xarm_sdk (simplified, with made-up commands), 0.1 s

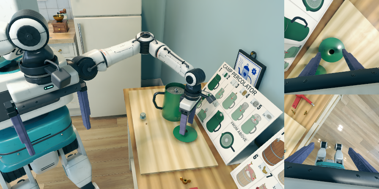R 372 29 352, 0 0 -100, 0 -100 0, 128. L 353 564 66, 0 0 -100, 30 -95 0, 79. Camera 784 -46 725, -65 52 -56, 62 78 1
right.set_servo_cartesian([371.6, 29.0, 352.3, -179.9, 0.0, 0.0])
right.set_gripper_position(850)
left.set_servo_cartesian([353.2, 564.0, 65.7, 179.9, 0.1, 17.3])
left.set_gripper_position(526)

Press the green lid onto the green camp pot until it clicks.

right.set_servo_cartesian([371.5, 29.2, 352.3, -179.9, 0.0, -0.1])
left.set_servo_cartesian([353.1, 564.0, 49.7, 179.9, 0.1, 17.2])
left.set_gripper_position(792)
